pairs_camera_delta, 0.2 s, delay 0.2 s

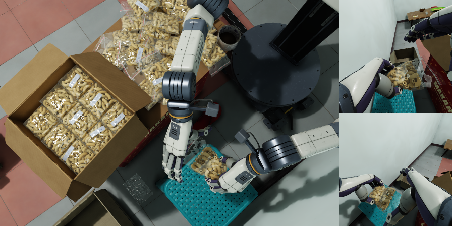R 75 118 757, 50 48 72, -54 82 -18, 96, tips 15 -36 106, 21 130 107, 4 130 109, -13 131 105, -30 123 86. L 136 170 810, -35 -2 94, 53 -83 18, 40, tips 15 -20 124, 21 -76 125, 4 -75 126, -13 -71 122, -28 -72 110. Base. Camera 1548, 0 -21 -98

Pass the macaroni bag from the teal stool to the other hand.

R: position x=+0 y=+0 z=+0 rotation rx=+0.0 ry=+0.0 rz=+0.1 thumb thumb_x=-1 thumb_y=+0 thumb_z=+0 index index_x=+0 index_y=+0 index_z=+0 middle middle_x=+0 middle_y=+0 middle_z=+0 ring ring_x=+0 ring_y=+0 ring_z=+0 little little_x=-1 little_y=+1 little_z=-2 | L: position x=+0 y=+0 z=+0 grip=-4 thumb thumb_x=+0 thumb_y=-2 thumb_z=+0 index index_x=+0 index_y=+2 index_z=+0 middle middle_x=+0 middle_y=+0 middle_z=+0 ring ring_x=+0 ring_y=+0 ring_z=+0 little little_x=+0 little_y=+0 little_z=+0 | base forward=-4 left=-17 turn_left=+3.0
